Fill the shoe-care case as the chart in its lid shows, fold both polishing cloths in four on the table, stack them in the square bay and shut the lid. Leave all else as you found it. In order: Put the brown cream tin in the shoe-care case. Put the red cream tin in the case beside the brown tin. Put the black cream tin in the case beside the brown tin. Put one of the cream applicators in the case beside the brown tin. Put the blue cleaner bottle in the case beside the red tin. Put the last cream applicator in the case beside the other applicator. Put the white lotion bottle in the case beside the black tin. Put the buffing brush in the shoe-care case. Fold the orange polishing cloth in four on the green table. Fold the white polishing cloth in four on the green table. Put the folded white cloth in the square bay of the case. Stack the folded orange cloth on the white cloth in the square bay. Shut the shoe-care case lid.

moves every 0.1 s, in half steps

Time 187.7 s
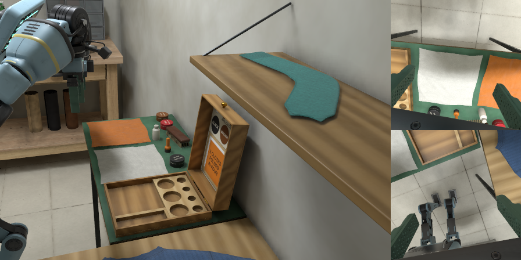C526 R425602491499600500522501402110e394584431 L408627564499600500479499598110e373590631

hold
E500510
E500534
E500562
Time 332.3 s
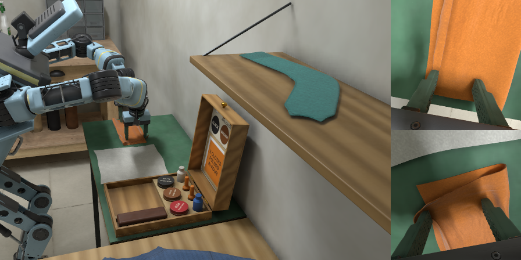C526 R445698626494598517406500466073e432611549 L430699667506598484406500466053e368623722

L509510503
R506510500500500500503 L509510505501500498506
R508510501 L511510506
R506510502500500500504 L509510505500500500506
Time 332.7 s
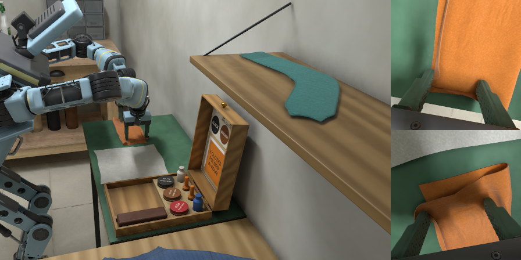C526 R446698626493598517406499466076e432612549 L431699667506598483406500467060e368623721

R508510503 L509510505
L507510505501500498497
hold
hold
R504510501
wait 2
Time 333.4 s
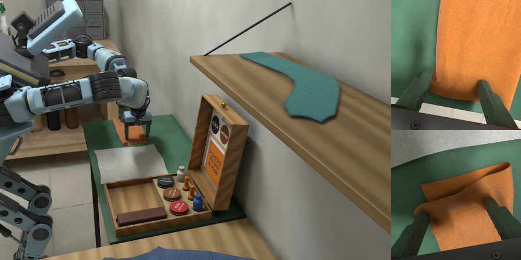C526 R446698626493598517406499466080e433612550 L432699667506598483406500466064e368624721

L505510504503500499503
hold
hold
L501510503501500498497
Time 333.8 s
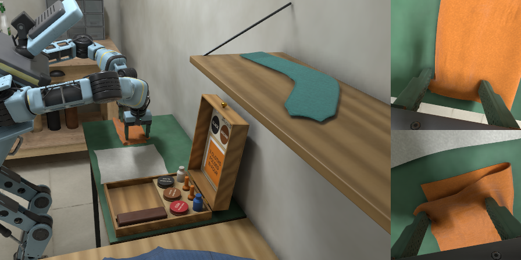C526 R446698626493598517406499466080e433612550 L432699667506598484406500466067e369624721

L501508503
R504504501 L503504503
R504498501 L503496503
R504488501e496484501 L503486503
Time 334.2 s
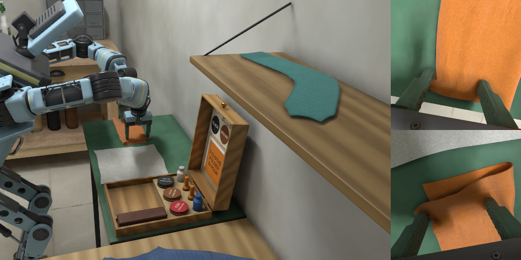C526 R447698626493598517406499466080e433612550 L432698668506598484406500466064e369624721

R500478500e496482501 L502478501
R498484499 L500484500500500500503
hold
R502500501 L500500500
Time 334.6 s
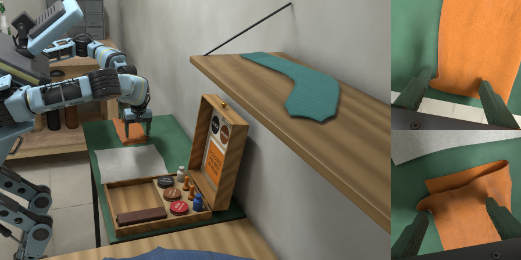C526 R447695626493598517406499466080e432609549 L432695668506598484406500466067e368622721

hold
hold
hold
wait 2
R498500499
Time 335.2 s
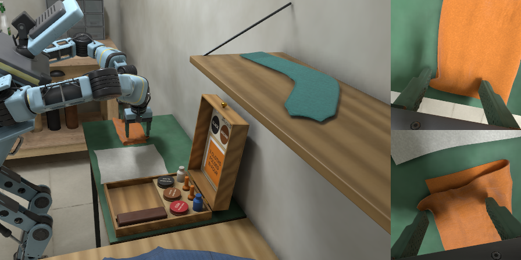C526 R447695627493598517406499466080e432609549 L432695668506598484406500466067e368622721

hold
hold
hold
R496490494498494499493 L499490504500494500493
R490478486496490499500 L497478508502488501500
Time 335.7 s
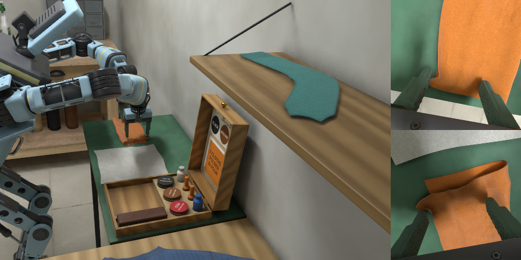C526 R446694626493598516407499464076e432609549 L432695668506598484406500465066e368621721

R482464479495484496493 L495464513506484502500
R478454473493478495493 L495452515508480503493
R477448470493476495493 L494448517507476505500
R477452470492478497493 L494452517505476504493e492466497
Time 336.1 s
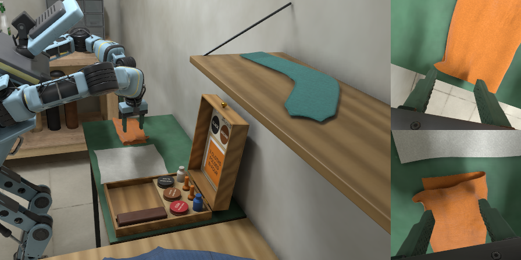C526 R442684620495599511413501451062e430602544 L431685671506599490413500451053e366615722

R483466477494482498493 L495464513505482504500e492470497
R488476487496488499493 L497476509503488503494
R496488494498494499493 L500488506
R499498497498498499493
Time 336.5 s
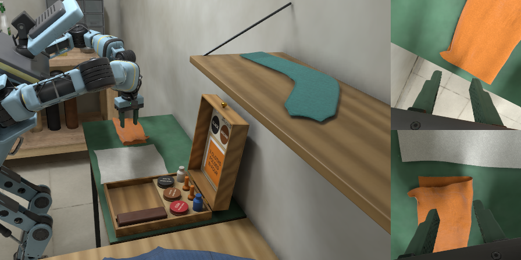C526 R439679617495600507418500442048e428599541 L430679674505600492418500443040e365611721

R500500500500500500493 L500500500
R500500500500500500495
hold
hold
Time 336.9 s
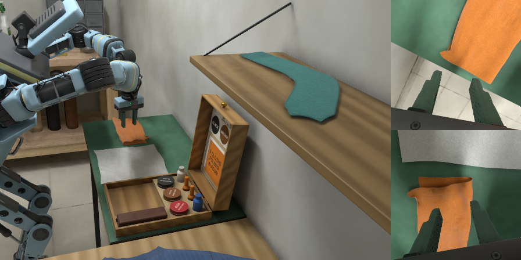C526 R439679617495600507419500442040e428599541 L430679674505600492418500443040e365611721

R503502503500498500493 L500502500502494501493
R507506505498496499500 L501504498503486503500
R509508505498492499493 L503508499502478505496
R512510509498488499500 L503510499502470505500
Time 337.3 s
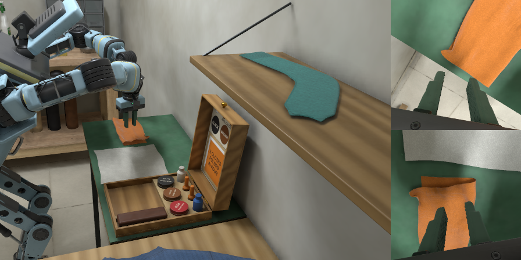C526 R441680618495600506421500438026e429600543 L431680673503600495426499433032e366611720

R513512511498484499493 L503510499504466508500
R514512509497484497500 L505510498504466508500
R514512509497486497493 L503512497504466508500
R515512512499486497500 L503512499504464508500
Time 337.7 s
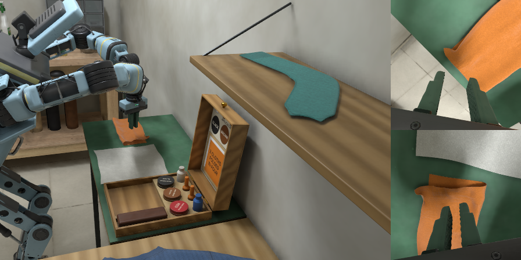C526 R444683620496600503429500430012e430602546 L431683673498600498447498415032e369611717

R515510512499484497496 L503510499501464509500
R514512509498484499500 L504510499501464509500e512496483
R514512509498484499497 L503512497501466509500
R514512509499486497500 L503510497499466508500
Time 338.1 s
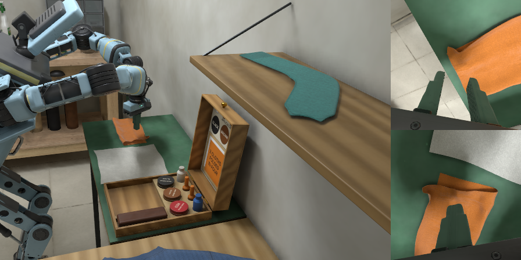C526 R446685622497600502437500422000e431606550 L432685673493600498469496405032e372611713

R516514510499486497500 L503510499499464508500
R514514509499486497500 L503512499499464508500
R512516509499486497500 L503512499499466508500
R512520509499486497500 L503514499497466508500
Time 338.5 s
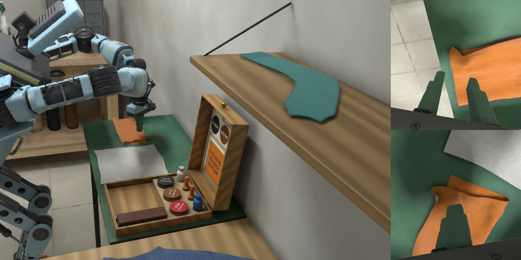C526 R449688624499600501446500416000e431609553 L433687672487599495496494400032e374613712

R510522508499486497500 L505518498497466508500
R508524507499488497500 L505524498497466508500
R507528505498490499500 L501530496497466508500
R504528501500492500500 L501536498498470506500
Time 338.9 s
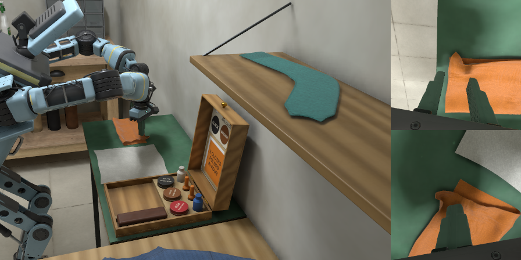C526 R451694626500600500455500411000e432613556 L433693672483598488525493404032e376617711

R502520501501494498500 L503532499499478504500
R502512501501496498500 L501524498499486502500
R502506501500498500500 L500510500499494502500
hold
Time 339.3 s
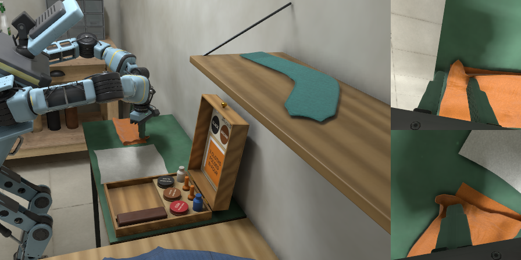C526 R452697626500600500457500410000e433615556 L434697671482597486534493406032e376620711

L500500500500500500500
hold
L500502500
R500506500 L500504500
R500510500 L500508500
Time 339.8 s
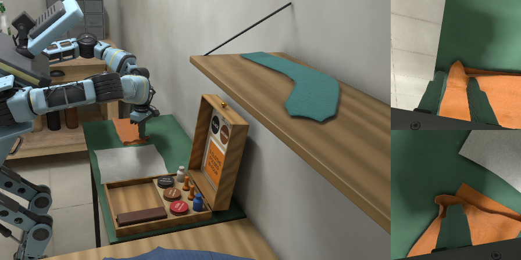C526 R452697626500600500457500410000e433615556 L433698671482597486534493406032e376620711

R500512500 L500510500
R500510500 L500508500
L500504500
hold
hold
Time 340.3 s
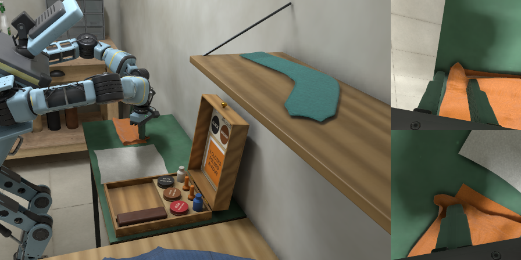C526 R452698626500600500457500410000e433616556 L433699671483598486534493406032e377621710

R499506496
R498506489
R499506485
R500506483
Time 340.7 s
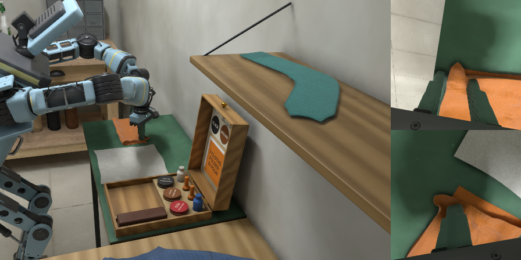C526 R452698624500600501457501410000e433615555 L433699671483598486534493406032e377621710

R500506483e501496492
R500506483e499492491
R500506483
R500506483
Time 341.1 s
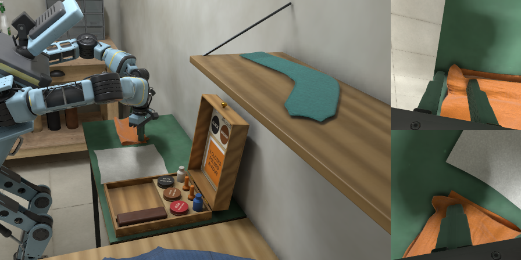C526 R451698621500600501457501410000e433614552 L433699671483598486534493406032e377621711

hold
R500506494
hold
hold
R497494497496496499500
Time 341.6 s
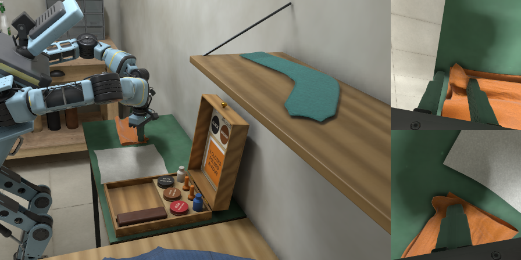C526 R451698620500600500457500410000e433614551 L433699671482598486534493406032e377621711

R494480500495492496507
R486466510496486492500
R479458516495480490505
R468464523492476487500
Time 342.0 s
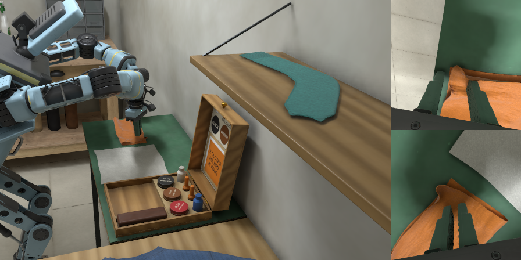C526 R447691622507600497469499405008e431609553 L433699671482598487534493406032e377621711

R459472530491474484506
R456480533493472483500e481464542
R455482537495470483505
R455486541495470483500
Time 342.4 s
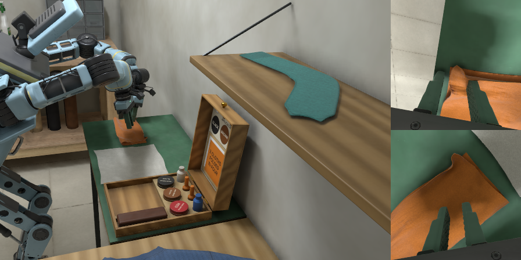C526 R438686630521598495490497401019e427601561 L433699671482598486534493406032e377621710

R453490547495472483505
R455494560497472486500
R457500574498470489503e472498571
R458506583498470489500e467506580
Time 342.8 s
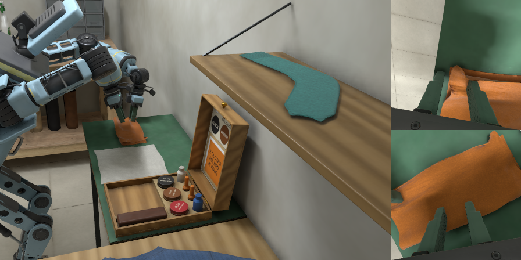C526 R428686644532595499512494401027e422599574 L433699671482598487534493406032e377621710

R458506583500474489500
R474504550499484496500e492524535
R494500517e516540504
Re526546486
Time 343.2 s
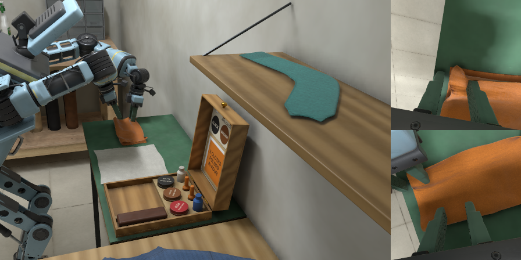C526 R423686653535594501522493403027e420605583 L433699671482598486534493406032e377621710

Re524546485
R496502511501496498504e513538498
R481504540500488494500e490528533
R472506560499482491503e478526549
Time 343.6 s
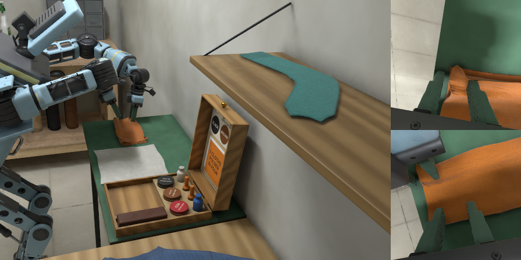C526 R420687659538593504528493404032e422613585 L433699671482598487534493406032e377621711

R475504553500484494500e482522538
R484504533501490498500e488510521
R495502513501496498500
hold
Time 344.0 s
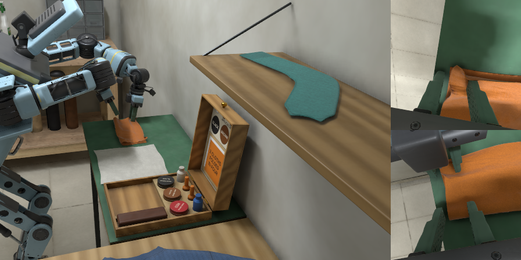C526 R417687665540592506534492406032e419616591 L433699671482598487534493406032e377621710

hold
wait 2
R502506501
R501512503
R503518503
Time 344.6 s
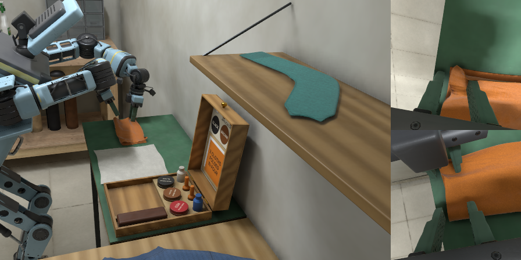C526 R418689665540592506534492406032e419617591 L433699671482598487534493406032e377621710

R505524504
R505528504502498501500
R503528503
R503526503
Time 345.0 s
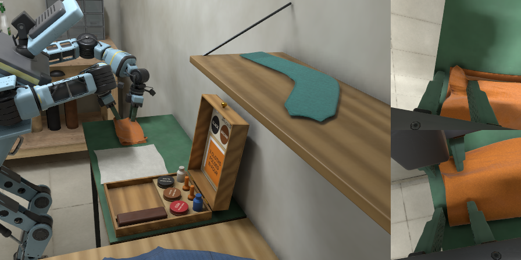C526 R419693666539592507534493406032e419620592 L433699671482598486534493406032e377621710

R502522505499500502500
R501518503
R502514501
R502508501
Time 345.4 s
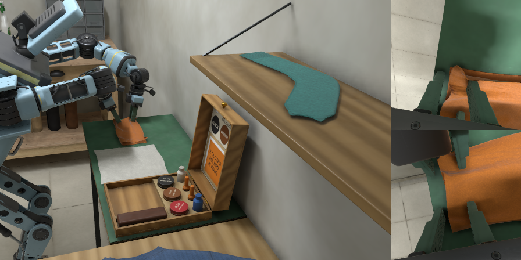C526 R419698666539592507534493406032e419623593 L433699671482598487534493406032e377621710

hold
hold
R503506499500500500496 L501504498498500499496
R503506497500500500493 L501504496498500499493
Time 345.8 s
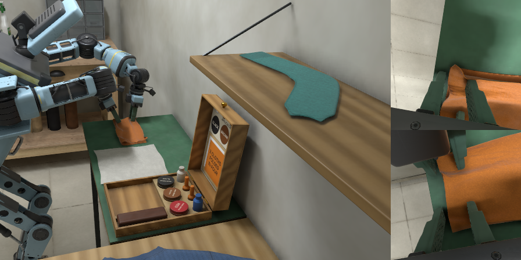C526 R419698666538592508535493406032e419623592 L433699671483598486534493406029e377621711

R504506495 L502504494500500500495
R505506493498500499500 L502504494500500500494
R505506493 L503504492
R505506493498500499493 L502504494499500502496
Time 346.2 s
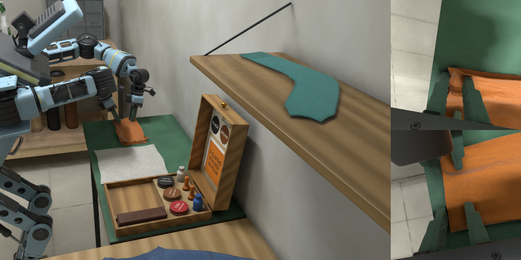C526 R419698666539592508535494406025e420623592 L434699671483598486534493406020e377621710

R505506491 L502504494
R505506493498500499497 L502506494
R505506493 L502506494
hold
hold
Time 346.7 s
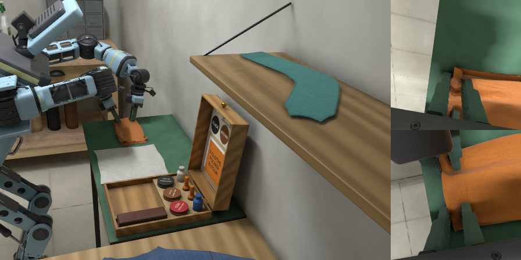C526 R419698665539592508535493407017e420623591 L434699670482597487535493406016e378621709

hold
R504506495499500502496 L502506494498500499496
R505506493
R505506491500502500496 L503506492498500499496
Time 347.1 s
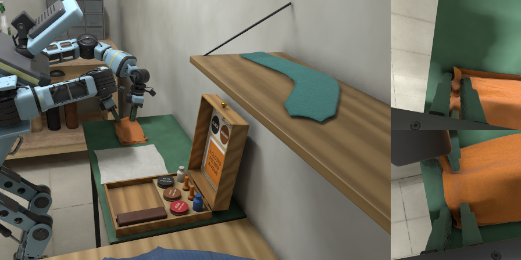C526 R420698665539592508535494407012e420623591 L434699670483597486535493407011e377621709

L503506492
R503506491498500499497 L503506492500502500497
Re501496498 L503506492
R503508492497500501497 L503506492498500499497
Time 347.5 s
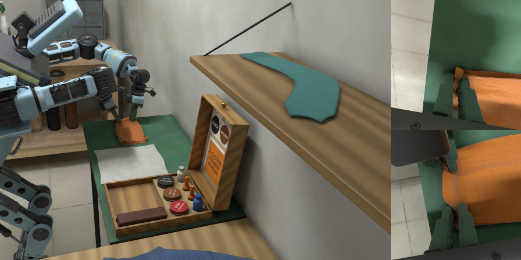C526 R420698664539592508535493406007e421622590 L434699669482598487534493406004e378621709

R503508492 L503506492498500499500
L505506493498500499497
hold
hold
hold
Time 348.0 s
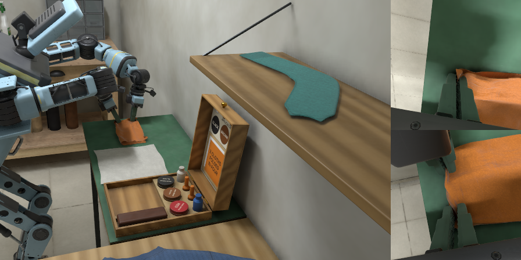C526 R420698664539592508535493406007e421622590 L434699669483598486535493406003e378621709

R503500492 L504500495
R504492489 L505492491500500500506
R505482487 L507480488501500498500
R506474483 L505470487e504476489
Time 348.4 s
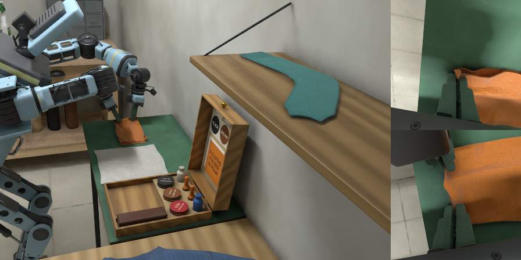C526 R421696662539592507535493406004e422621588 L435697667483598486534493406003e378620708

R506468483500500500497 L505466485503500499500
R505466481502500501500 L506466483
R507468479 L507468479
R508470477502500501506 L508468477502500501500
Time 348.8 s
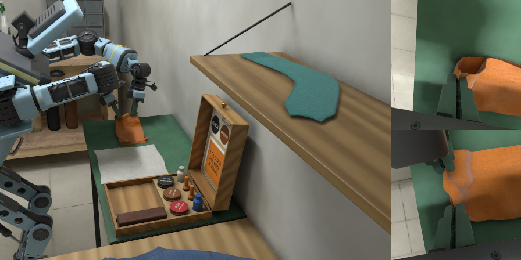C526 R422688657539592509535494406003e424616583 L437689662484598488535494406003e379615705

R509472476e509474469 L509470476
R509474474501502503500 L509474474504502501500
R510476472503502503500 L510478472
R511480470504500501500 L511480470504500499500
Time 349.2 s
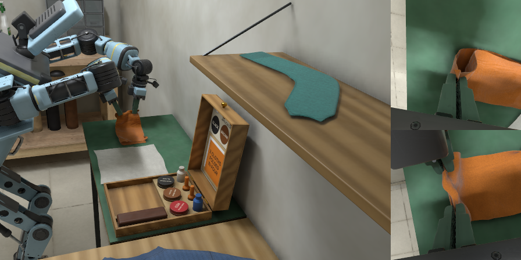C526 R424682651537592510534497406003e426612576 L439683657483598490534496406003e382613699

R512482468 L512482468
R512484466502500501500 L512482466502500501500
R513486469 L513486469502500501500
R513488471502500501500 L510488472504500501500
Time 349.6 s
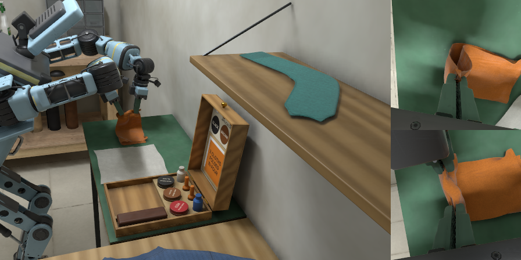C526 R427679644537592512534498406003e429610567 L441679649483598492534499406003e384611692

R508490477502500501500 L507492479
R505494487e502492482 L505494485
R502498494e499490491
hold
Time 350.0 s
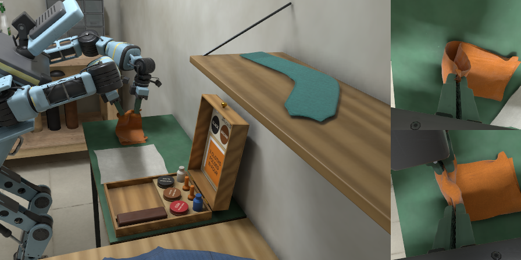C526 R428678641537592513534499406003e429608563 L442678647482598493534500406003e386611689

L500500500
hold
hold
Le501508504
Le503522510
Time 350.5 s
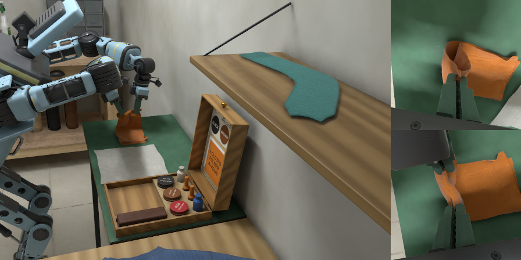C526 R428678641537592512534499406003e429608563 L442678647482598493534500406003e386612689

R500500500 Le505528510
Le502530511
R501500498 Le502528505
R503502492 L502502494e504520499
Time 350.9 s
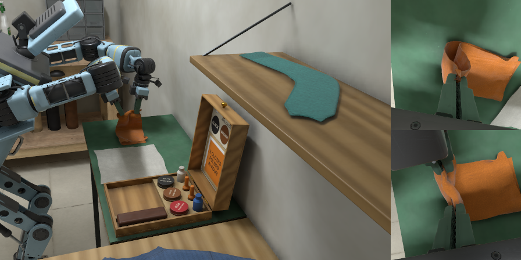C526 R428678641537592512534499406003e429608563 L443678647482598493534499406003e386618691

R505500487502500501500 L505502487
R506504479 L509506476503500499500
R508506471 L513506471503500497500
R510508465501500498500 L514508467501500496500
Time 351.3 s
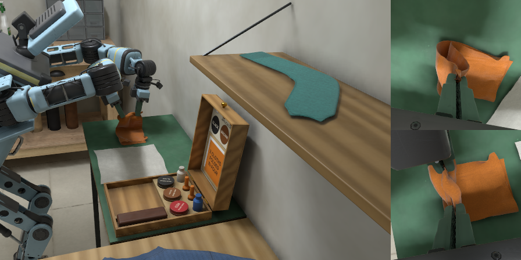C526 R430678636537592513534500406003e430608558 L445679641484598494534500406003e388620687

R511510464 L514508467501500496500
R510512465501500498500 L514510467501500496500
R510514467 L514514467
R510516467501500498500 L513516469501500496500
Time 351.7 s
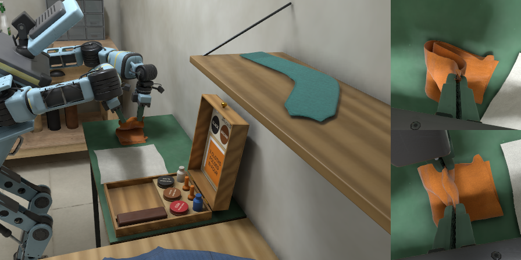C526 R432681628538591514534500406003e432610550 L447682634486599495534500406003e390622680

R510518467 L513518469
R509520469e503504469 L513520471501500496500
R508522471500502500500 L512522472
R509522474 L511522474501500498500
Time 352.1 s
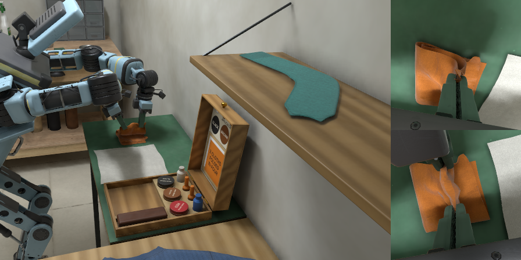C526 R434686622539591514534500406003e433611544 L450687627487599496534500406003e392625672

R507522475500500500500 L511522476501500498500
R505518481 L508518484
R502512488 L506510489
R501506496500500500500 L504504495
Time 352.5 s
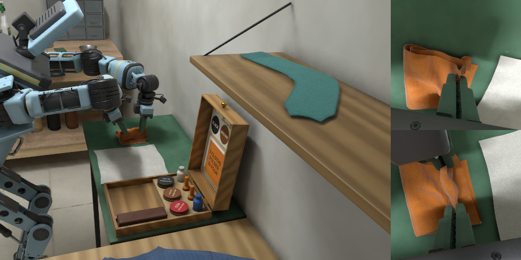C526 R435689618539591514534500406003e433614540 L451690624488599496534500406003e393628667

hold
R498500499
hold
hold
R500510494496500499500 L503510497497500497500
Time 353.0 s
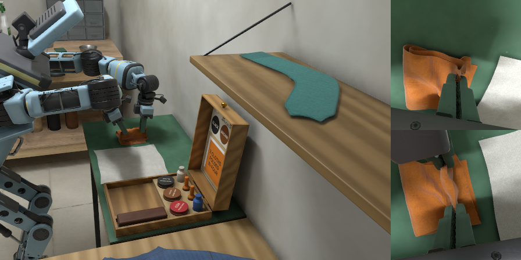C526 R436689618540591514534500406003e433614540 L452690624488599496534500406003e393628667

R502520490492500497500 L505520493493500495500
R502526488492500497500 L505524491493500495500
R504524489492500497500 L505524491493498495500
R501516492 L502514494494500498500
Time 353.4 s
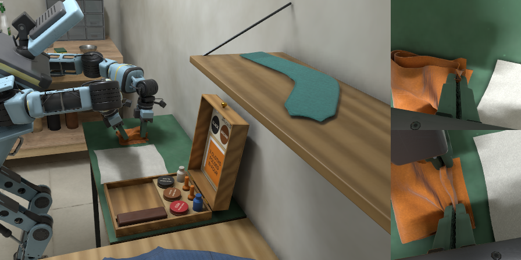C526 R436694616542590509534494406003e434616542 L452695622491599490534494406003e393630669

L501504498498500499500
hold
hold
R500500494496500499510 L504500495496500499510
R502500488494500500520e497486501 L506498489494500498520
